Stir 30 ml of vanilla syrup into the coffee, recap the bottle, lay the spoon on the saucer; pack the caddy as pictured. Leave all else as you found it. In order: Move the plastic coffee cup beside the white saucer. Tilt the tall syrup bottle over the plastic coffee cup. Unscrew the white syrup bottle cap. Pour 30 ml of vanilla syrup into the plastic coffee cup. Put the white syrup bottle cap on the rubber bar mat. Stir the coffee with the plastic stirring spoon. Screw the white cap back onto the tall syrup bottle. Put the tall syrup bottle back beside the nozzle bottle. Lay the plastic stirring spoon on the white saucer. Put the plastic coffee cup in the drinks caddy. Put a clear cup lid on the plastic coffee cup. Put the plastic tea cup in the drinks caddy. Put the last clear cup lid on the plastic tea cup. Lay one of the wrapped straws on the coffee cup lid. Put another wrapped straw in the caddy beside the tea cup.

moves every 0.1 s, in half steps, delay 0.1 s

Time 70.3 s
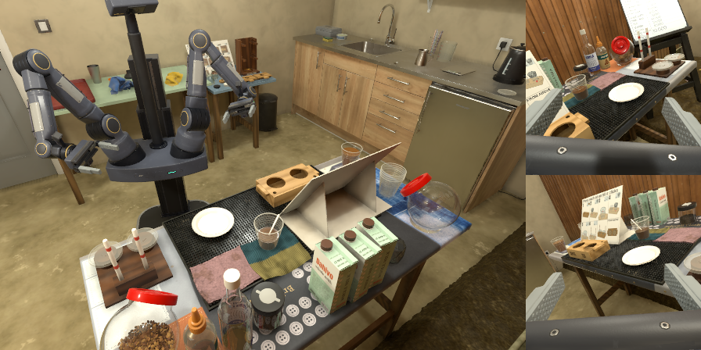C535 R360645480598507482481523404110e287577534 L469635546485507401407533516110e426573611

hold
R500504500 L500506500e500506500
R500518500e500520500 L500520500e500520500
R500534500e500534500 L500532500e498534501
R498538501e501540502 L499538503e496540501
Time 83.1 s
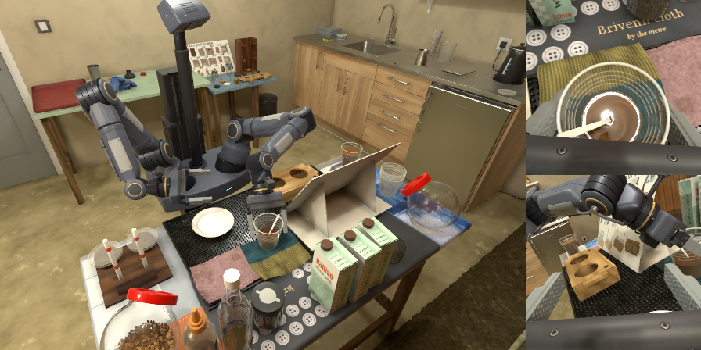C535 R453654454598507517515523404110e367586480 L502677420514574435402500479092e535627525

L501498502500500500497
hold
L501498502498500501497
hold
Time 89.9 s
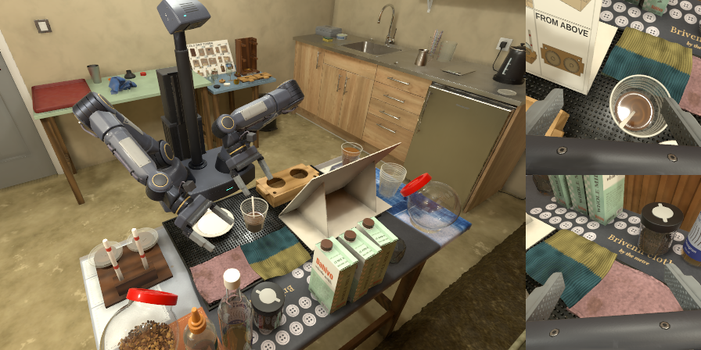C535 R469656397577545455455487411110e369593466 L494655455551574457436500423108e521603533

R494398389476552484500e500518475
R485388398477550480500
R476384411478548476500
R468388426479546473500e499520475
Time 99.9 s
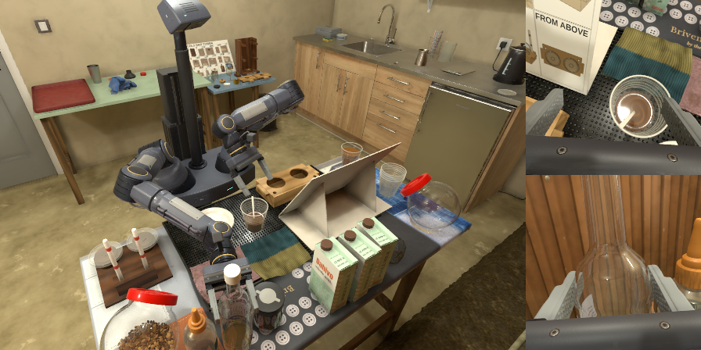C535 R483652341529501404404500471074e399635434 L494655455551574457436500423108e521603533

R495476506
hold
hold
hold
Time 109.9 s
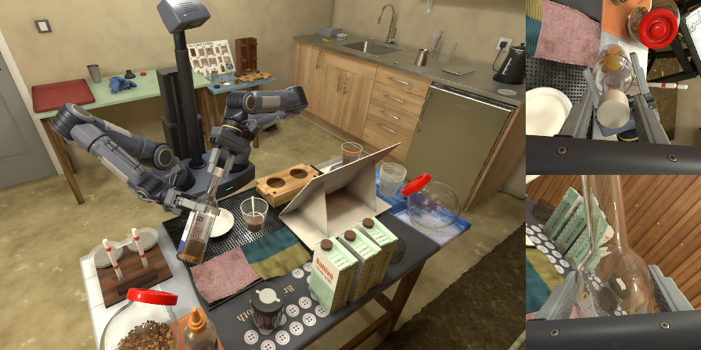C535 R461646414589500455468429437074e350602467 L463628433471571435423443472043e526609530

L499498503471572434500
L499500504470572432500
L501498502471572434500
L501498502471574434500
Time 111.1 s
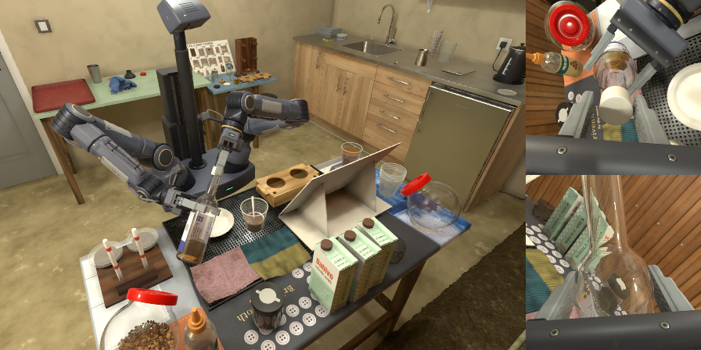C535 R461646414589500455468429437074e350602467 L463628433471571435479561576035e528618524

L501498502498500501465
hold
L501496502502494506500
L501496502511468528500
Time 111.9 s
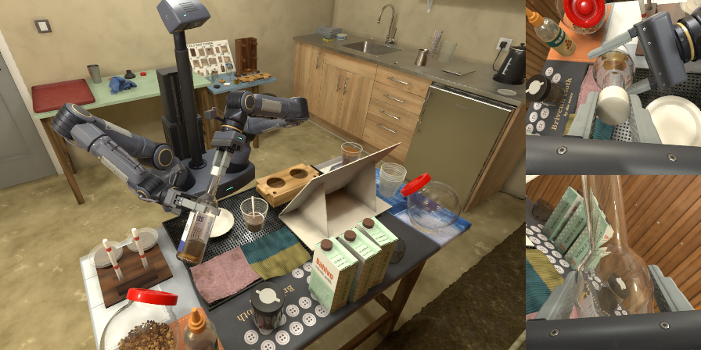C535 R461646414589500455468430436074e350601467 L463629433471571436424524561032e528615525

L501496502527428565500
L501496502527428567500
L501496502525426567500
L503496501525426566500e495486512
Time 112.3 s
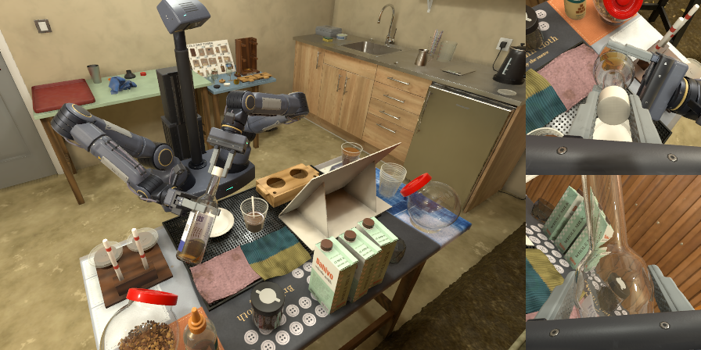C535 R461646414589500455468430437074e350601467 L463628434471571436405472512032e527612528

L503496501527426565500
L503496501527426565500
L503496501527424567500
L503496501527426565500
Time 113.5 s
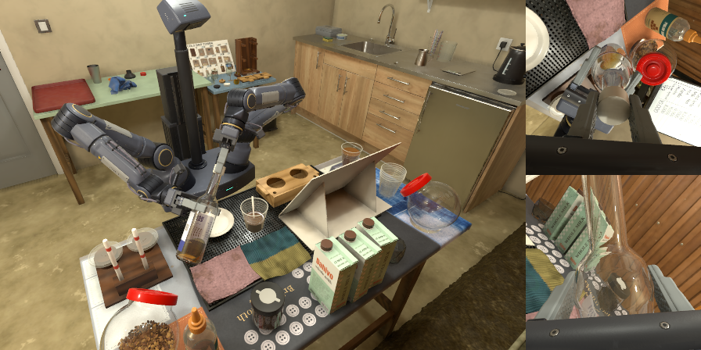C535 R461646414589500455468429437074e350601467 L463627434471570435513436425032e523602536

L501498502
L502496506
L506484519e507500508
L513476534501504497500
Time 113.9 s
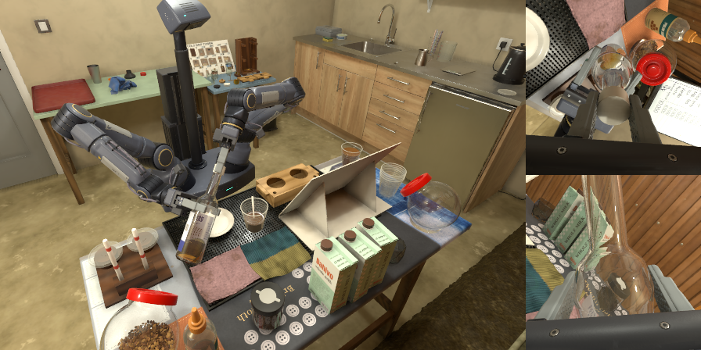C535 R461646414589500455468429437074e350601467 L464626436472570435513436425032e523602537

L515498548508514491500
L513534555514524483500
L513566561517534476500
L512586565521542473500
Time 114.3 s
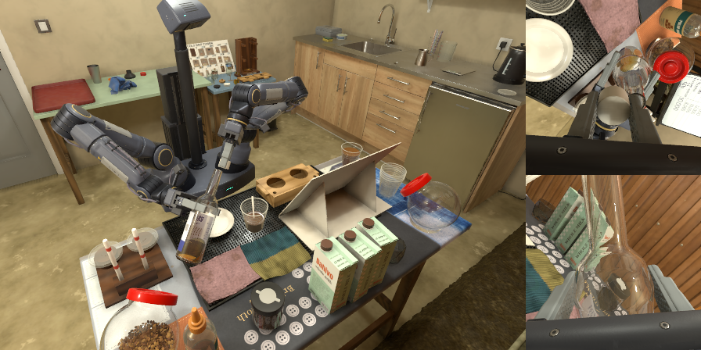C535 R461646414589500455468429437074e350602467 L467632446471579446493442419032e527604541

L514600571526546469500
L517604572527548466500
L517604574527550466500e517530482
L518602576525548467500e515528481
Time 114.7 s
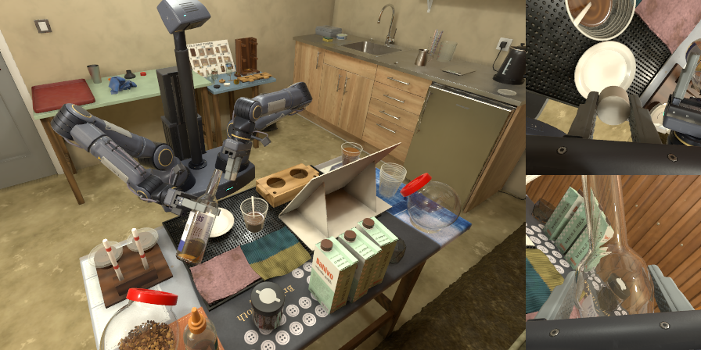C535 R461646414589500455468429437074e350602467 L470654461477593472452464420032e532610539

L518598572525546467500e508522479
L517590566524544469500e503520476
L516578556519538475500
L515570548516532478500
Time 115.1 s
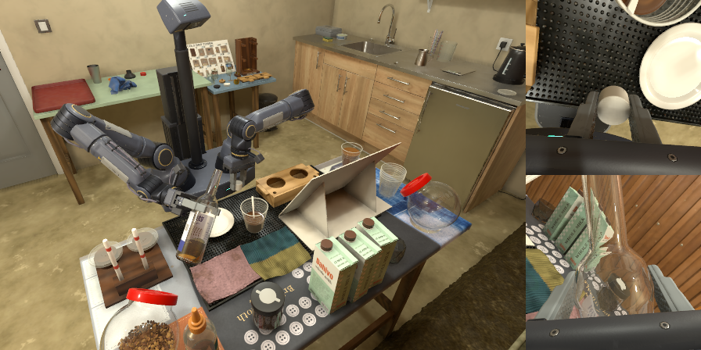C535 R461646414589500455468429437074e350602467 L474674475493600493423490437032e533614535

L510566532512520484500
L506564519508512491500
L500548508e507524483
L499534504e507520489
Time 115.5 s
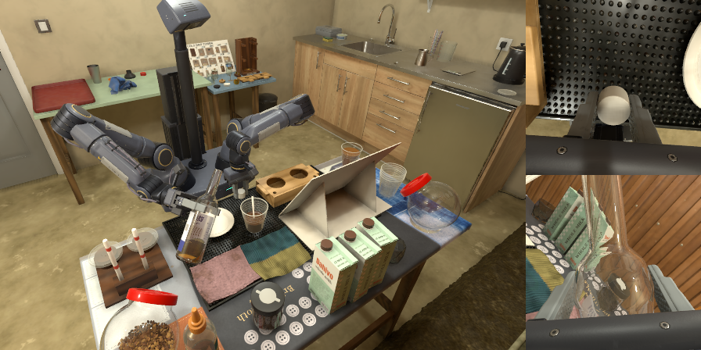C535 R461646414589500455468429437074e350602467 L476687479500600500416500445032e534618531

L501524502e504514492
L501518502e503510495
L499510503
L499502503499500498514
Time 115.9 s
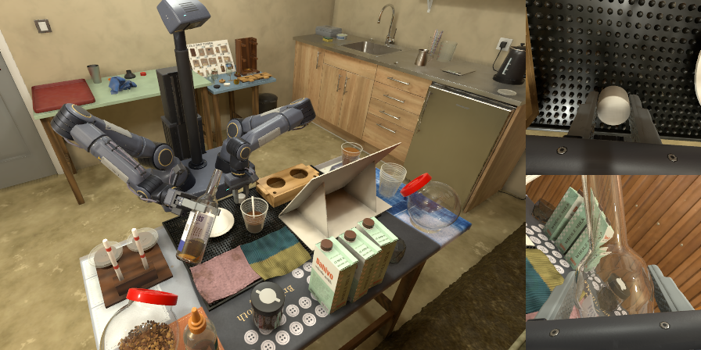C535 R461646414589500455468429437074e350602467 L475692480500600500416500445032e534620530

L501498502
hold
hold
hold
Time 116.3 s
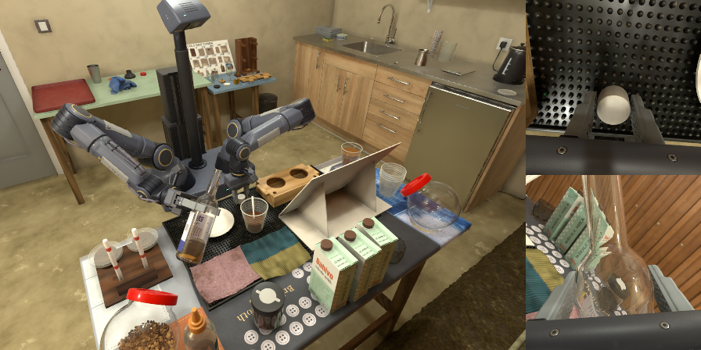C535 R461646414589500455468429437074e350602467 L476692480501600500416500445046e534620530

hold
hold
hold
L499476503
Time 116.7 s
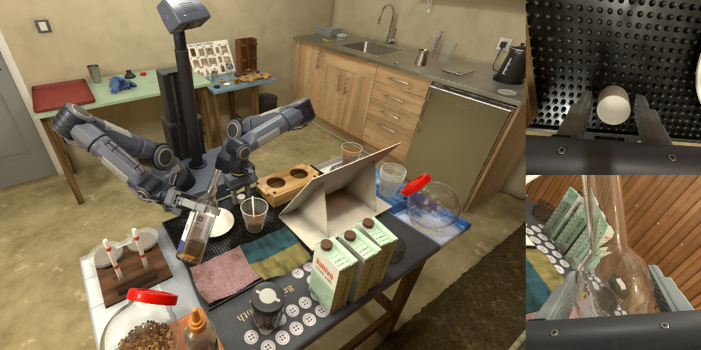C535 R461646414589500455468429437074e350602467 L476692480501600500416500445046e534620530

L501454502498502501504
R505500503493502504500 L505440496489506497500
R511506503488506508500 L512438490479510494510e498472534
R518510503481508512500 L519446479467514489500e502474541
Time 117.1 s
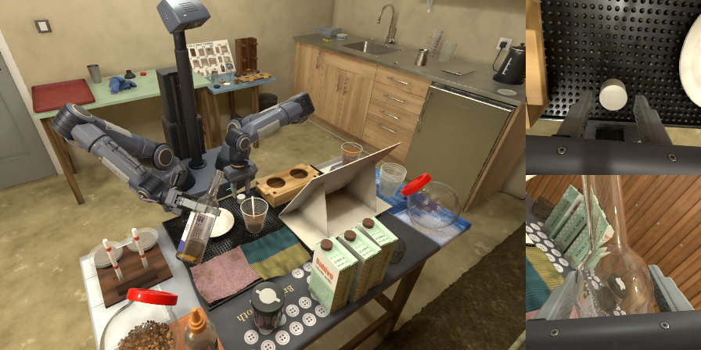C535 R462647414589500454469426440074e352601466 L477680478502600492414498449056e533614535

R523514501478508515500 L523456474458520486509e507476550
R525516500474508517500 L526462471453524483500
R525518500472510517500 L526462469451524484509
R528518502472510517500 L526458469448524483500
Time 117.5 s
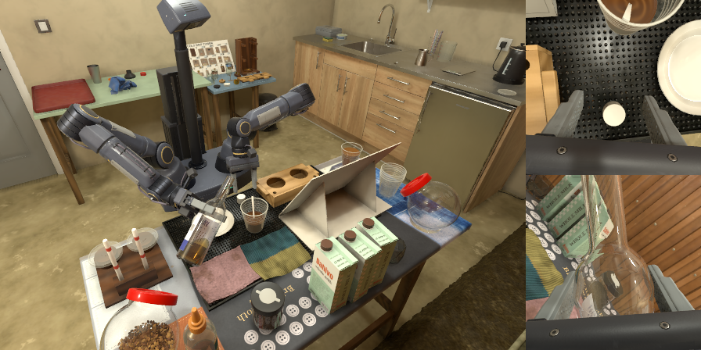C535 R467651414585501447475413457074e360600461 L482672471509591459407493465074e535609547

R528516502472510519500 L524458469448524483505e515498562
R525516500472510519500 L522458470451524484500
R526518502472510519500 L521460474453522485500
R523524501474510517500 L516462478460520487500
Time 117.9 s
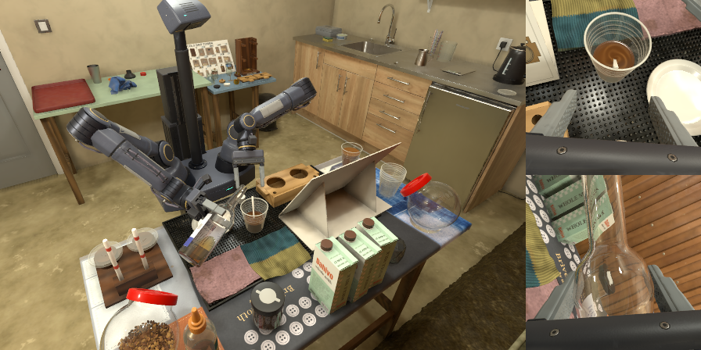C535 R473656413580502441484404476074e369601456 L487663465509569428401496484079e538609560

R520528502479508513500 L512468484467516489500
R511532501487504506500 L509478489476512491500
R503530501 L506486494484508495500
R499518503 L503492497491504499500
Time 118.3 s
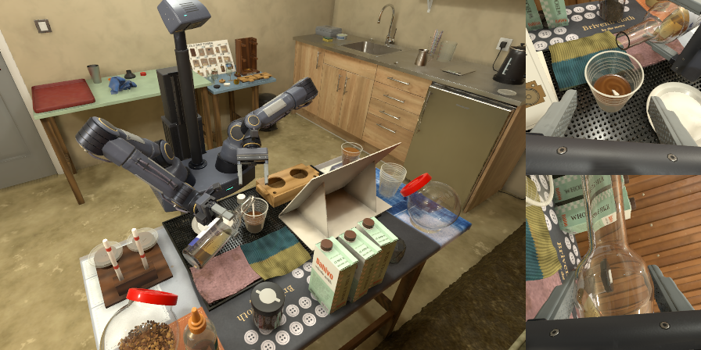C535 R476663413578500438489402486074e375607449 L489658462505554416400500494079e541612565

R499502503499500503500
hold
hold
hold
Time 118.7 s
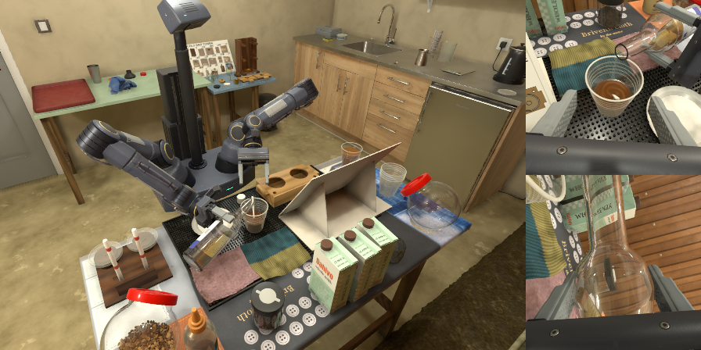C535 R476664413578501438489402485074e375607449 L489658462505553415400500495079e541612566

hold
hold
L496500501
hold
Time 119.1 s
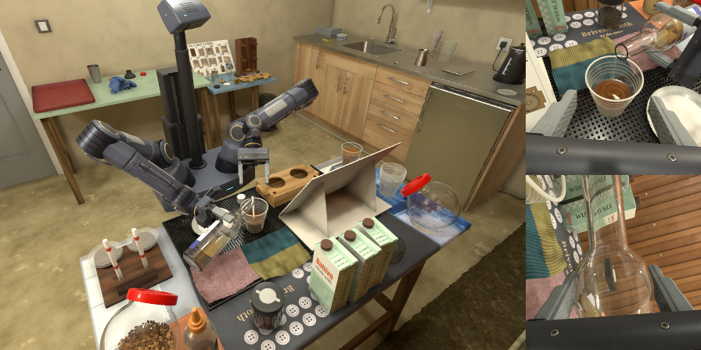C535 R476664413578501438489402485074e375607449 L489658462505553415400500494079e541612565

hold
hold
R497488499488500508500
R494480495480500515500
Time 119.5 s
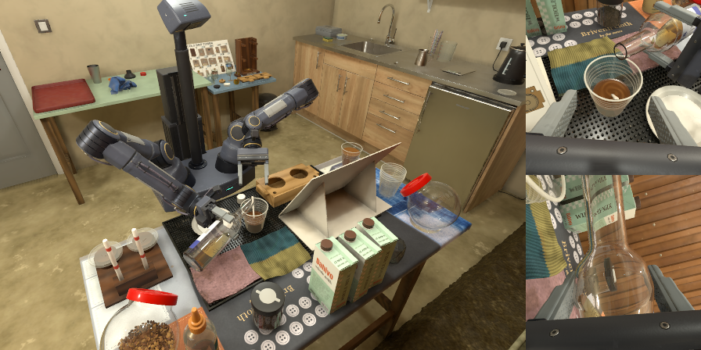C535 R476663413578501438491401488074e375607450 L489658462505553415400500495079e541612565

R493476498476500516500
R496476501478500515500
R499472503478500517500
R501472502480500515500
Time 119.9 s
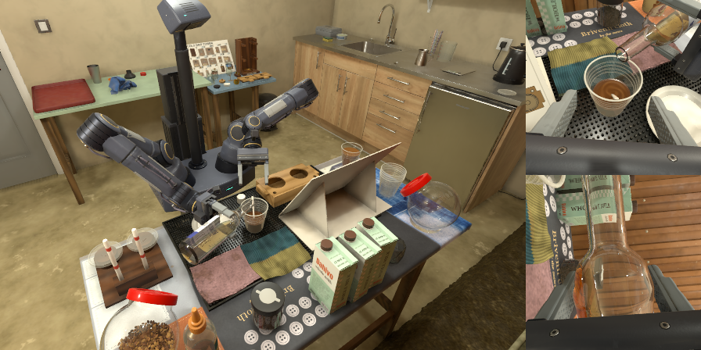C535 R475658413578500438503400504074e375602454 L489658462505553415400500494079e541612565

R499480503487500511500
R499490503493500504500
hold
hold
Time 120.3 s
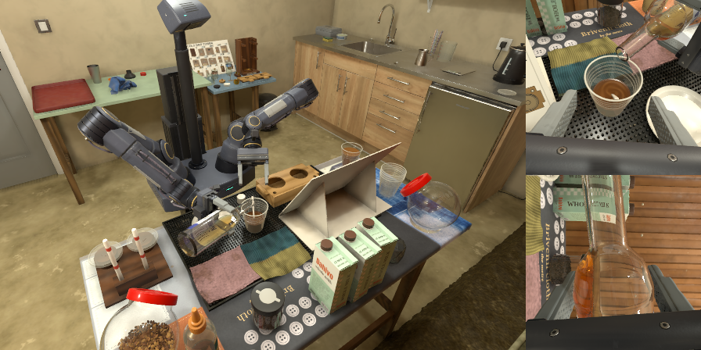C535 R475656413578499438507401510074e376600456 L489658462505553415400500494079e541612565

hold
hold
hold
hold
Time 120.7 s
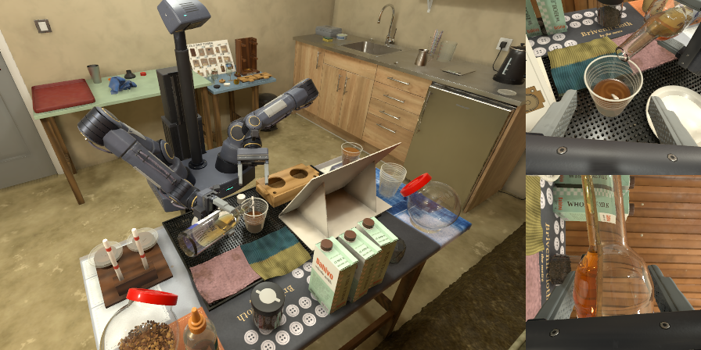C535 R475656413578499438507401510074e376600456 L489658462505553415400500494079e541612565

hold
hold
hold
hold
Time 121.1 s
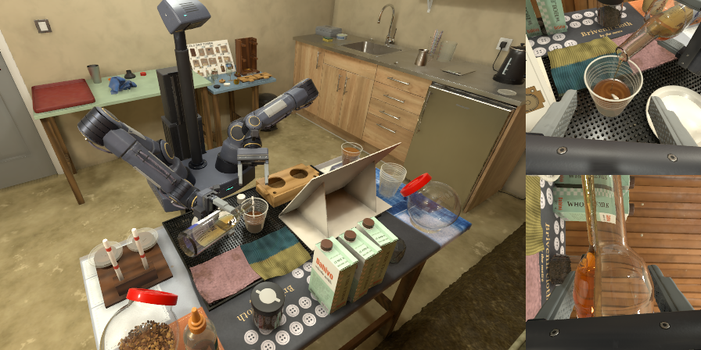C535 R475656413578499438507401510074e376600456 L489658462505553415400500495079e541612565

hold
hold
hold
hold
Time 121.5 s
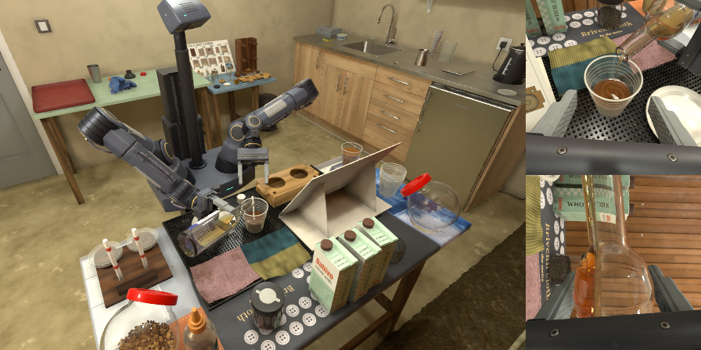C535 R475656413578499438507401510074e376600456 L489658462505553415400500494079e541612565

R501494502495500504500
R501490502493500504500
R501492502495500504500
R499496503
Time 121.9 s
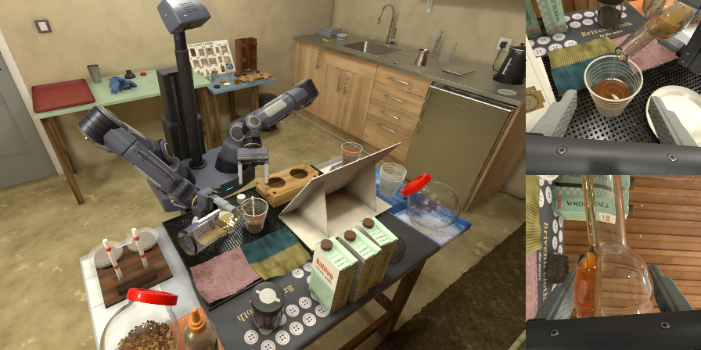C535 R475655413578499438509401512074e376599457 L489658462505553415400500494079e541612565

hold
R499496503
hold
hold
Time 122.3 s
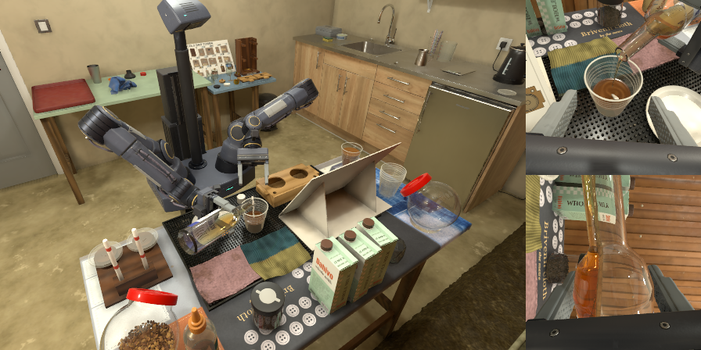C535 R475655413578499438509401512074e376599457 L489658462505553415400500494079e541612565

hold
hold
hold
hold
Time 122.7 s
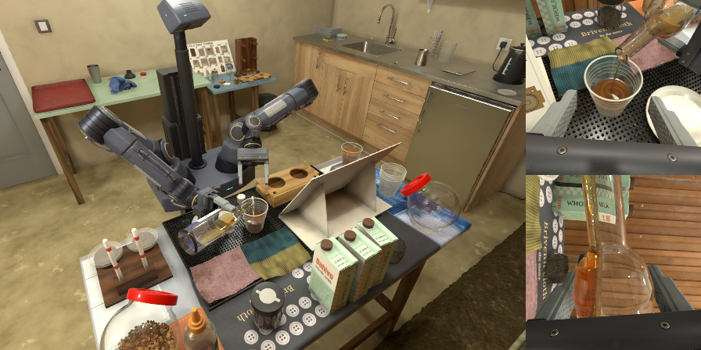C535 R475655413578499438509401512074e376599457 L489658462505553415400500494079e541612565

hold
hold
hold
hold
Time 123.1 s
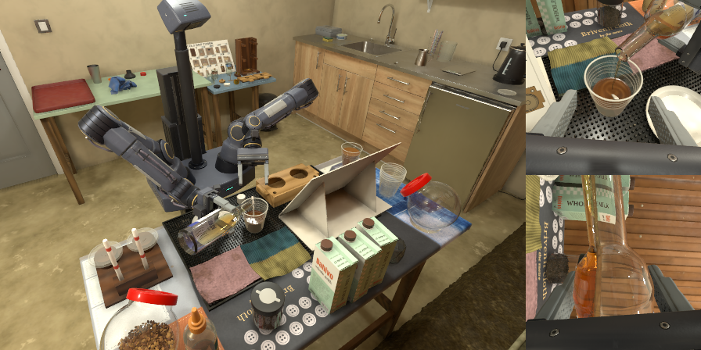C535 R475655413578499438509401512074e376599457 L489658462505553415400500494079e541612565

hold
hold
hold
hold
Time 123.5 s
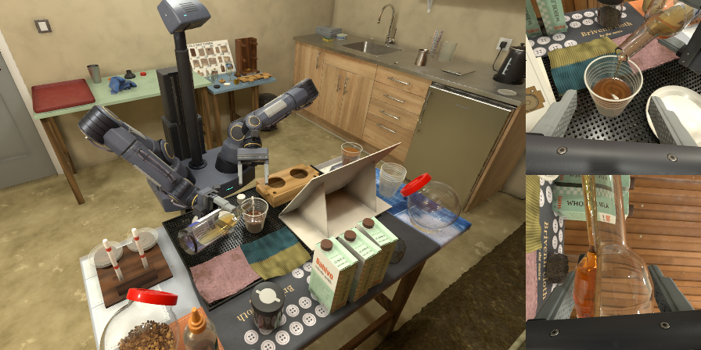C535 R475655413578499438509401512074e376599457 L489658462505553415400500494079e541612565

R499494503496500501500
R499492503495500504500
R499492503
hold
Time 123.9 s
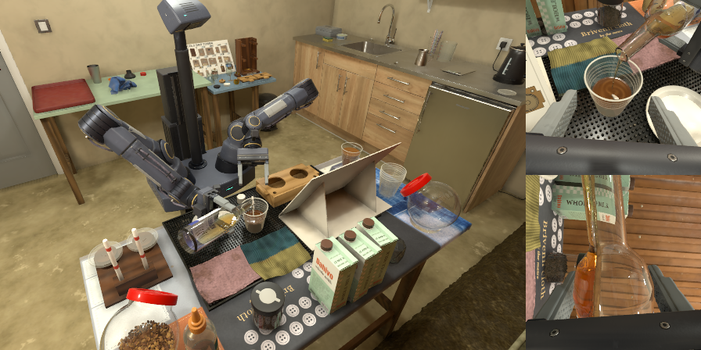C535 R475655413578500438510401514074e376598458 L489658462505553415400500494079e541612565

hold
hold
hold
hold
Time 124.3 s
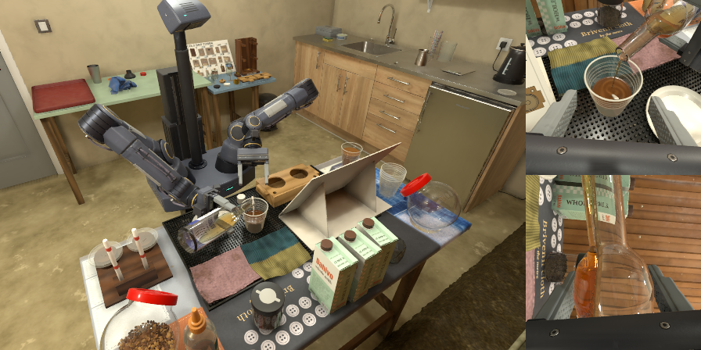C535 R475655413578500438510401514074e376598458 L489658462505553415400500494079e541612565

R498510501508500493500
R498524501520500483500
R498530501525500480500
R498524501522500483500
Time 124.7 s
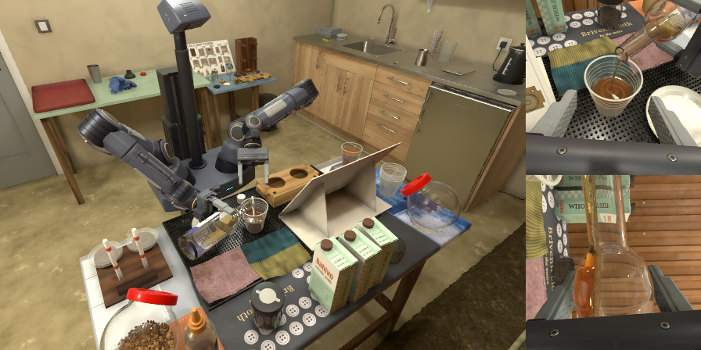C535 R475659413578500438500400501074e375602453 L489658462505553415400500495079e541612565

R498514501513500489500
hold
hold
hold
